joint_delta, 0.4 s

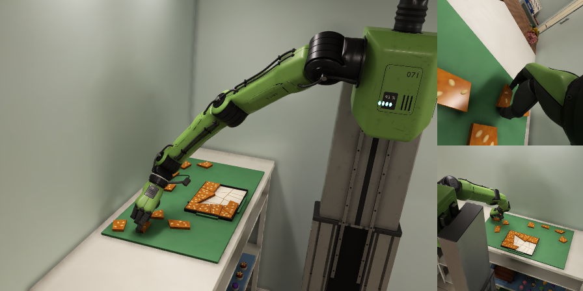R joints -38 49 32 39 36, 54 -661 875, 1 -31 -95, 100 1 1, 34, tips 15 11 124, 15 75 125, 6 43 75, -10 40 66. Torso joints 926. Base. Camera 1136 -165 1618, -91 -22 -36, -26 96 7

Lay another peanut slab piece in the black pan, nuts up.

R445538538530570484t500507500i500494499m500500495r500500495 T499 B500500500
